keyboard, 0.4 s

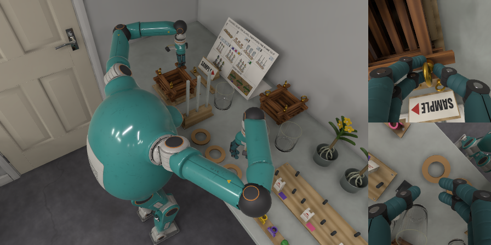R 245 972 619, 0 100 -1, -97 0 23, 25, tips 0 -22 146, 12 21 147, -12 20 146. L -15 1052 1290, -1 100 0, -27 0 96, 4, tips 0 13 145, 12 -13 146, -12 -5 146. Base. Camera 1178, 1 78 63, 100 -1 0

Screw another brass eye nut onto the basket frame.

R> x1 L> d1 s2 e49 x4 middle 0 -1 0
